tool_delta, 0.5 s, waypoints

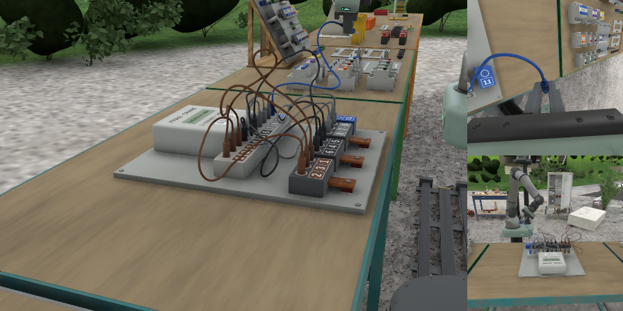R 260 118 1150, 16 75 64, 27 -66 70, 11. Base. Camera 1170, 0 35 94, 100 1 0

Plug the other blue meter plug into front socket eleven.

R497444507504535568489 B500500500
